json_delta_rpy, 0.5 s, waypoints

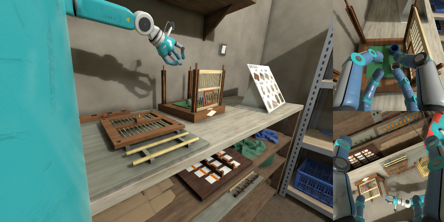R 369 -202 295, -15 62 -77, -39 68 62, 126, tips 0 -73 123, 72 0 123, 0 72 123, -72 0 123. L 547 569 273, 85 5 -52, 41 -69 60, 26, tips 0 19 123, 20 0 123, 0 -20 124, -20 0 123. Base. Head 55 16. Camera 132 77 216, 55 79 -28, 82 -57 0

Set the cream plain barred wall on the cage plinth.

{"right": {"position": {"x": -0.1, "y": -0.2, "z": 0.1}, "rotation": {"roll": 0.0, "pitch": -0.1, "yaw": 0.0}, "thumb": {"thumb_x": 0.0, "thumb_y": 0.1, "thumb_z": 0.0}, "middle": {"middle_x": 0.0, "middle_y": -0.1, "middle_z": 0.0}}, "left": {"position": {"x": 1.1, "y": -0.1, "z": 0.6}, "thumb": {"thumb_x": 0.0, "thumb_y": 0.4, "thumb_z": -0.6}, "index": {"index_x": -0.2, "index_y": 0.0, "index_z": -0.8}, "middle": {"middle_x": 0.0, "middle_y": 0.1, "middle_z": 0.0}, "ring": {"ring_x": 0.1, "ring_y": 0.0, "ring_z": 0.0}}, "base": {"forward": -116.5, "left": 0.7, "turn_left": -0.4}}
